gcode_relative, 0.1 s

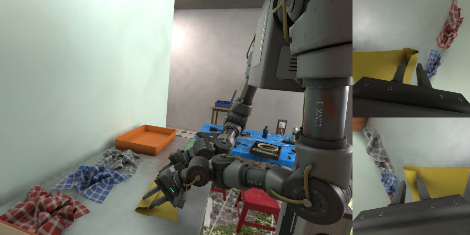R 427 -50 29, 74 5 -67, -67 -5 -74, 29. L 412 137 30, 74 6 -67, 67 6 74, 28. Base. Camera 201 670 452, 25 -94 -21, -96 -27 8

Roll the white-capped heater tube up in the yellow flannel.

T1 G91 G1 X-1.8 Y0.9 Z0.0 A-0.2 B2.8 C0.0 S28.8
T2 G91 G1 X-0.4 Y0.4 Z0.9 A-0.3 B3.0 C0.0 S28.2
